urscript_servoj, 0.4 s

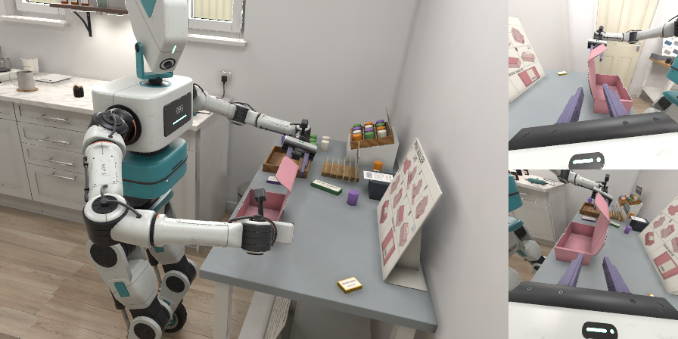R joints 63 58 -64 76 -41 76 -88, 507 -202 995, 0 89 -45, 100 3 6, 48. L joints 49 52 -52 76 -36 73 -76, 510 162 1000, 2 -98 -21, -97 -7 22, 48. Torso joints 372. Base. Camera 623 -1055 1554, -19 89 -42, 97 24 7
servoj([1.0938, 1.0117, -1.1206, 1.3345, -0.7231, 1.3232, -1.5317]) # right
rq_move(160) # right
servoj([0.8627, 0.9151, -0.9083, 1.3217, -0.6226, 1.2719, -1.3200]) # left
rq_move(160) # left
set_torso([0.372])
set_base([0.000, 0.000, 0.0000])

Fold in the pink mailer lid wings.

servoj([0.9733, 1.0532, -1.1140, 1.3430, -0.4983, 1.1000, -1.4210]) # right
servoj([0.9004, 0.7460, -0.9602, 1.3288, -0.6706, 1.1716, -1.2582]) # left
set_base([0.000, 0.000, -0.0005])
